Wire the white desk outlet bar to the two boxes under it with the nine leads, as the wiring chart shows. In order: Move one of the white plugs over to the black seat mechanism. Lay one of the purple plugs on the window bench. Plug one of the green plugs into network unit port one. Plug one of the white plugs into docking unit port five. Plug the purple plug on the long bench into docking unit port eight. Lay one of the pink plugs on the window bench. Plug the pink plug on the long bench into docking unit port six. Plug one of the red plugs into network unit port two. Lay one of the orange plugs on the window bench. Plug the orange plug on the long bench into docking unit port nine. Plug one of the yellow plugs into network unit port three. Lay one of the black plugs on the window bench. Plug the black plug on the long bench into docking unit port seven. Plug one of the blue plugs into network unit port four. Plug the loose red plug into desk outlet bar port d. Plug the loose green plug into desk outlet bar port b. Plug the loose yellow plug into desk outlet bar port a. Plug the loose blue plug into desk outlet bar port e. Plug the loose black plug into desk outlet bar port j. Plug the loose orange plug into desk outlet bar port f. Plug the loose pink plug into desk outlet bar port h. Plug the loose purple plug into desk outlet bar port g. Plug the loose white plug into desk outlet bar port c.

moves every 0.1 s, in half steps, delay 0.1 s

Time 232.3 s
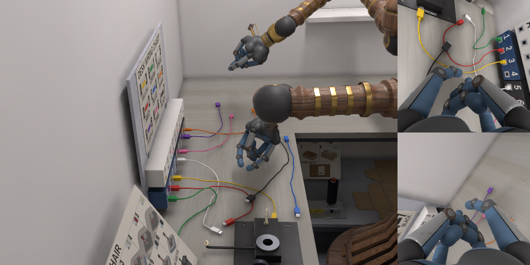C529 R526680713426563522560578482000t500527637i518500679m500474594r483500679e661603754 L529720584447567449451426453000t500474637i517500678m500526594r483500679e545630526

L485446437500510502500e516400450
L478450423500510500500e521428423
L474454413498512500500e526440403
L473456407498514501500
L473456407500514502500e541458391
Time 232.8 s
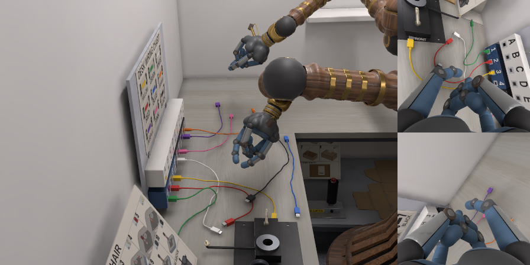C529 R526680713425563522560578482000t500526637i518500679m500474594r483500679e661604754 L522706565441566454447425460000t500474637i517500678m500526595r483500679e552608504

R505500495500502500500 L471454407500514502500e550458389
R510506484500508500500 L471454407500514502500
R516518469500516498500 L473454407499514504500
R526532451499526496500 L473456407499514504500
R534538436499534498500 L471454407500516502500e588446410
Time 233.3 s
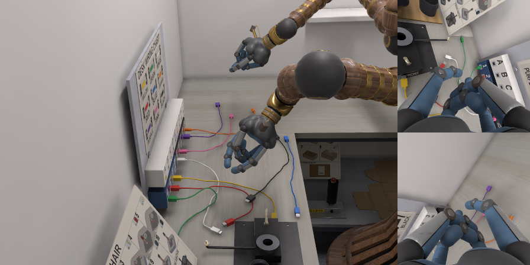C529 R529683709428564528559577476000t500527637i518500679m500474594r483500679e653607754 L514694540434565462444424468000t500474637i517500678m500526595r483500679e569595474

R538542429500538498500 L471454407500516502500e595446416
R538546427501540496500 L475456408500514502500e594474412
R536546427499540496500 L474458413500514502500e590526394
R536546427499540496500 L477466426500512502500e576560397
R538546429499540496500e365518420 L484476447499508504500e553562424
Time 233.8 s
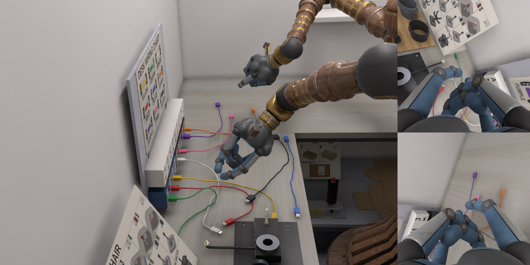C529 R539695691443566549549575456000t500526637i518500679m500474594r483500679e620619744 L506682516429564471441423476000t500474637i517500678m500526594r483500679e594593448

R537546431499540496500e368478398 L493484471e527546455
R537546431499540496500e378466386 L498492489e507526479
R537546431497542495500e391470383 Le499510496
R537544433497542497500e404474378
R539544433497540497500e419480384
